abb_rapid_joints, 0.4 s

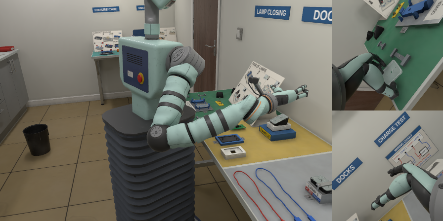R joints -44 23 60 131 124 -35 47, 229 -513 362, 86 51 5, 51 -86 5, 81, tips 13 -10 103, 18 89 104, 3 90 105. L joints 43 56 -56 40 136 -47 -60, 539 482 0, 4 6 -100, -83 55 0, 33, tips 13 -8 92, 12 -72 93, 5 -37 61. Torso joints 309. Base. Camera -588 -999 652, 51 77 -38, 83 -56 -4
T_ROB_R: MoveAbsJ [-43.5,23.1,59.7,130.9,123.8,-34.8,47.1], vmax, fine, tool0;
T_ROB_R: g_MoveTo 80.6;
T_ROB_R: Set_thumb [12.6,-10.3,103.3];
T_ROB_R: Set_index [17.8,89.0,104.3];
T_ROB_R: Set_middle [3.4,89.6,105.3];
T_ROB_L: MoveAbsJ [42.8,56.5,-55.7,40.5,135.5,-46.5,-59.7], vmax, fine, tool0;
T_ROB_L: g_MoveTo 33.4;
T_ROB_L: Set_thumb [12.9,-8.2,92.2];
T_ROB_L: Set_index [12.1,-72.0,93.1];
T_ROB_L: Set_middle [5.2,-36.5,60.9];
Set_torso [308.8];
Set_base [0.0,0.0,0.0];

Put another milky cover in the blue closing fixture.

T_ROB_R: MoveAbsJ [-43.6,23.1,59.7,131.0,123.7,-34.7,47.1], vmax, fine, tool0;
T_ROB_L: MoveAbsJ [42.6,55.8,-55.4,39.6,135.7,-46.8,-60.3], vmax, fine, tool0;
T_ROB_L: g_MoveTo 26.8;
T_ROB_L: Set_thumb [12.9,-13.0,90.7];
T_ROB_L: Set_index [13.5,-65.4,91.2];
T_ROB_L: Set_middle [5.2,-36.5,62.9];
Set_base [-0.1,-0.1,0.0];
